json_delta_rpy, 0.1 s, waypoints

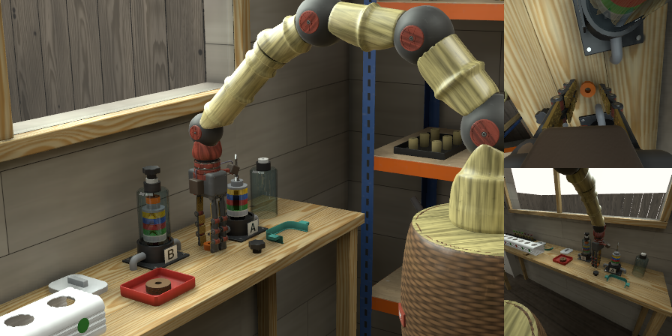R 608 -399 23, 0 0 -100, 71 -71 0, 48. Base. Camera 465 1496 695, 2 -97 -25, -100 -1 -2

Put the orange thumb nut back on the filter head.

{"arm": {"position": {"x": 0.5, "y": 0.2, "z": 0.0}, "rotation": {"roll": -0.1, "pitch": -0.4, "yaw": 0.3}}}
